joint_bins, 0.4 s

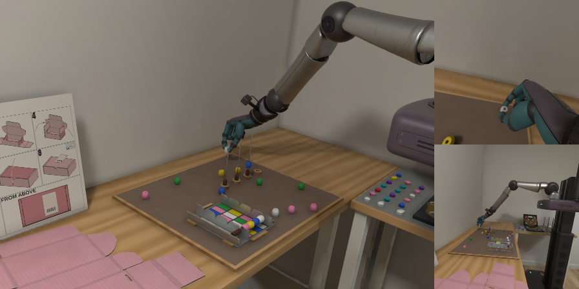R joints 11 86 -8 54 -88 -25 106, 747 -81 66, 7 37 -93, 98 -18 0, 4, tips 15 32 124, 16 59 125, 7 44 69, -10 40 61, -21 40 55. Torso joints 881. Base. Camera -160 971 593, 63 -69 -35, -71 -69 9

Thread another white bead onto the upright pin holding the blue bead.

130 68 137 201 149 131 93 0 128 128 128 128 128 128 128 128 126 128 128 127 128 129 126 128 128 128 128
